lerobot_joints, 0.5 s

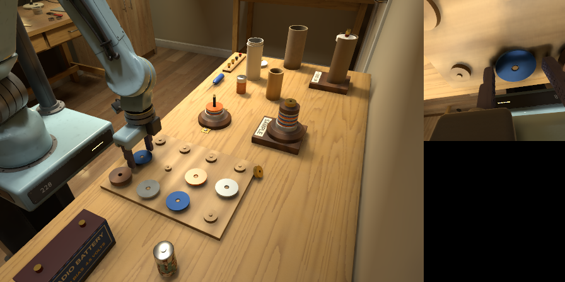R joints -17 25 2 133 -8 25 14, 404 115 32, 1 0 -100, -1 -100 0, 58. Torso joints 495. Camera 785 -280 473, -35 69 -63, 90 44 -2
{"j1.pos": -17.0, "j2.pos": 24.5, "j3.pos": 1.6, "j4.pos": 133.4, "j5.pos": -7.9, "j6.pos": 24.9, "j7.pos": 14.2, "grip.pos": 81, "t1.pos": 495.0}

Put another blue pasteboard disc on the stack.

{"j1.pos": -16.8, "j2.pos": 24.7, "j3.pos": 1.7, "j4.pos": 133.5, "j5.pos": -7.9, "j6.pos": 24.8, "j7.pos": 14.1, "grip.pos": 63, "t1.pos": 495.0}
